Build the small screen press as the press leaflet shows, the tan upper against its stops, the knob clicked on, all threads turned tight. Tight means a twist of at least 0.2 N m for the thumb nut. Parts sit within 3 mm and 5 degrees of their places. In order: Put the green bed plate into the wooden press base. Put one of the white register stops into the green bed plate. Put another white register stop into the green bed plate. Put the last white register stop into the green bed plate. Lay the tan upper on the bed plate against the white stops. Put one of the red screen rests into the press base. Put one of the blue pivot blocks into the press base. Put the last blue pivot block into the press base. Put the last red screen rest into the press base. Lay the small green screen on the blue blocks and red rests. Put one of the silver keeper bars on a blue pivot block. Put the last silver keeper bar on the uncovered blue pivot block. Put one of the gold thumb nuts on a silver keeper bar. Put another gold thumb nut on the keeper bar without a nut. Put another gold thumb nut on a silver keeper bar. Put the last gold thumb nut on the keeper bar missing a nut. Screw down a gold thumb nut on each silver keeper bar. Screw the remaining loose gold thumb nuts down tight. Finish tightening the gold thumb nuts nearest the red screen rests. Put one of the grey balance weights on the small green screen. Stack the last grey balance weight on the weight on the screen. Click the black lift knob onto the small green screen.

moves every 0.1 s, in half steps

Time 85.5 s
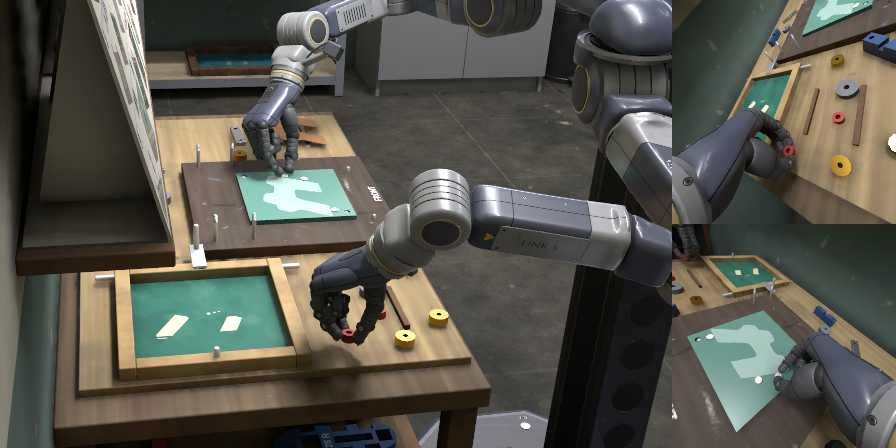C527 R488668629525593474426501433001t516535624i516559624m507543569r490540561l479539555e537616726 L513670513500600499583500444011t515468624i524441625m506444624r490459560l478460555e609630491

R502478501i499505501r500501504
R502476499r500500502 L502498501
R502484499l500500501
R502492499
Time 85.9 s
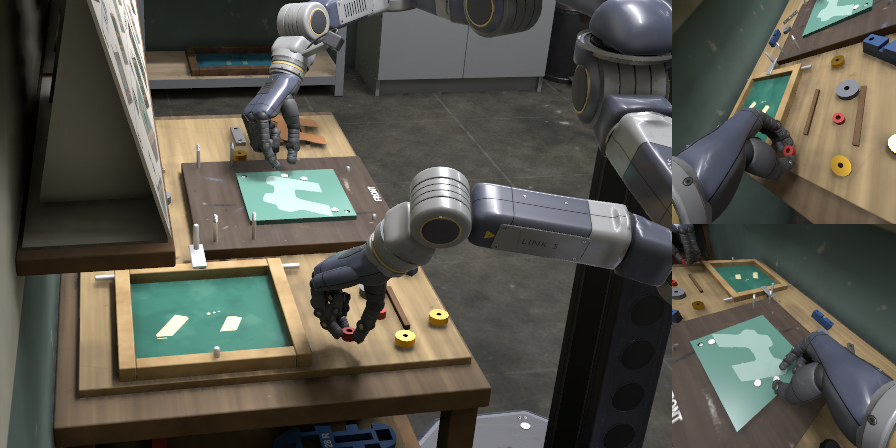C527 R488664629525593474426501433008t515530624i515563625m507544574r490540566l479539559e537615726 L513670513500600500583500444011t515468624i524441625m506444624r490459560l478460555e609630490

hold
R501498502
Lt501495499m500501500r500500499l501500499
hold
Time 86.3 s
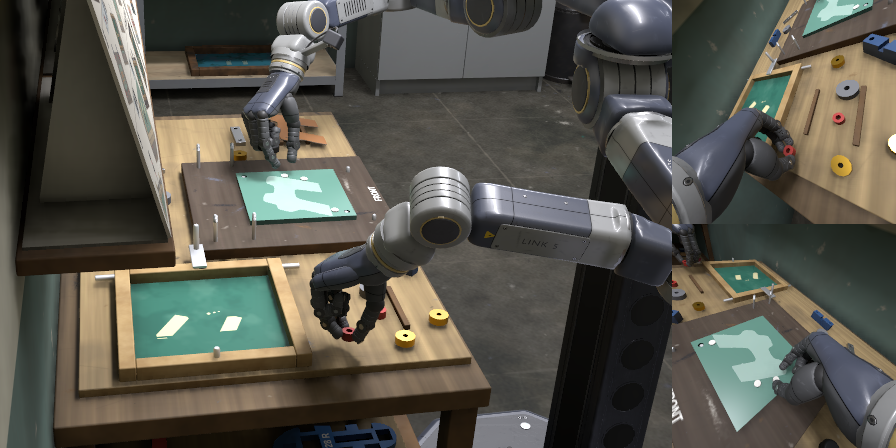C527 R488664629525593474426501433008t515530624i515563625m507544574r490540566l479539559e537614726 L513670513500600500583500444011t515468624i524441625m506443625r490459560l479460554e609630490

Rt500496501i499506501
Rt500486502i499517502
Rt500471501i498533500
Rt500467499i499529499
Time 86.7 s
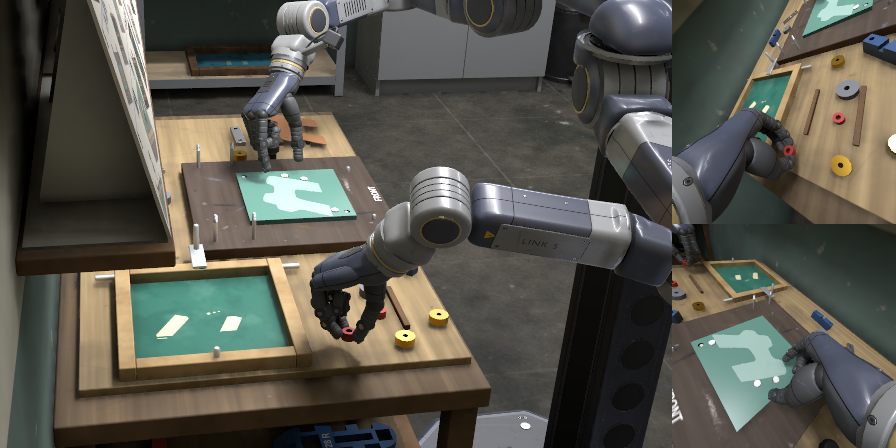C527 R488664629525593474426501433042t515510626i514589627m507544574r490540566l479539559e537614726 L513670513500600500583500444011t515468624i524441625m506443625r490459560l479460554e609630490

Rt501475498i501521497
Ri502511497
Rt500492498
hold
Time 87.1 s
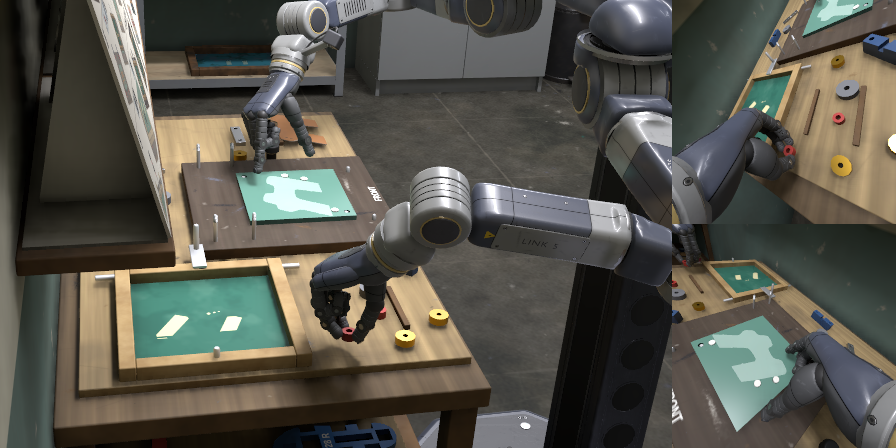C527 R488664629525593474426501433068t515489624i515601625m507544574r490540566l479539559e537614726 L513670513500600500583500444011t515468624i524441625m506443625r490459560l479460554e609630490

hold
R503498526503508503500t500504501i500497500 L502494522500502500500
R505498555506518507500t500511501i500490500e543480525 L502486549500506500500
R507498588510526507500t500513501e569468538 L501478581500508500500e477488492
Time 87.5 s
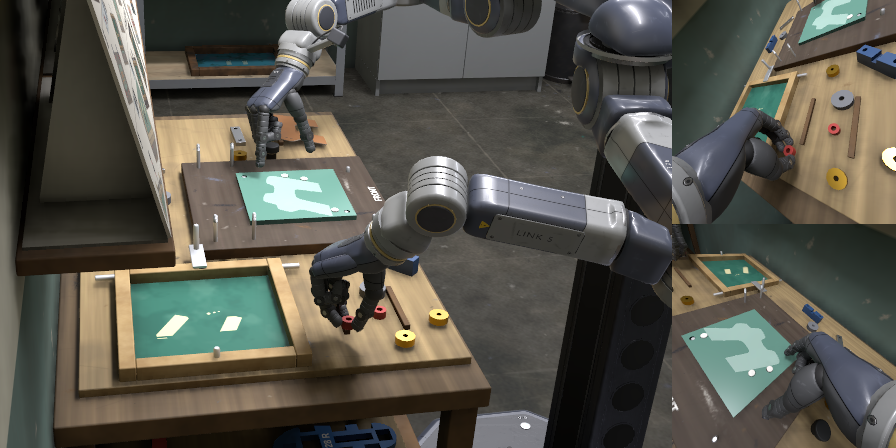C527 R488664637520595475420501440057t515496624i515592627m507544574r490540566l479539559e542612729 L513668520500600500582500442011t515468624i524441625m506443625r490459560l479460554e608629490

R508498612514534511500t500512498i500495498e588464539 L499474604500510500500e464486492
R507500623515538510500t500510493i500492488e595466535 L500472615500514500500e452482491
R507500623517538510500t500512486i500488482e592468523 L500470615501514502500e442482494
R506500621519538507500t501510485i501490485e584470515 L500470615502512499500e429484498
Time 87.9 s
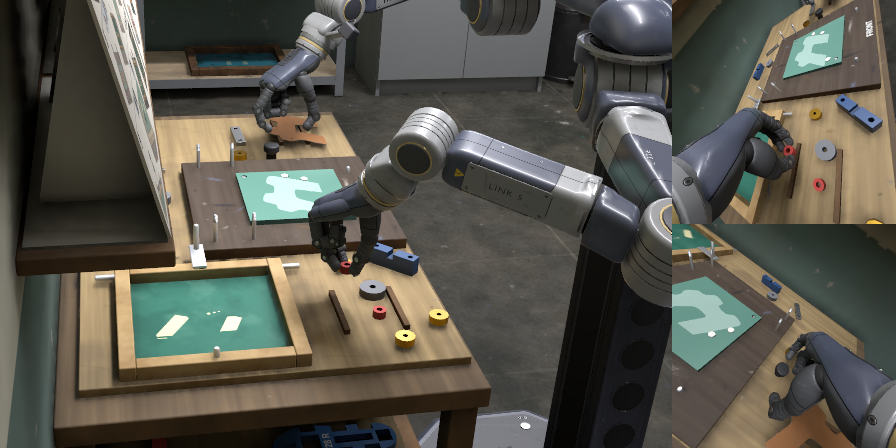C527 R488664664506598483406500465034t516512614i516579611m507544574r490540566l479539559e563605737 L512662545499600499576500435011t515468624i524441625m506443625r490459560l479460554e598625488

R505500619520536505500t501510489i500498493e575474507 L500472615502512499500e421478500
R504506613520534505500t500505495i500497498e559482502 L500474606501512502500
R505516603518532503500t500503498i500497499e548492501 L501476596501512502500
R504528580513526502500t500502499i500499499e531508499 L500480579502510499500
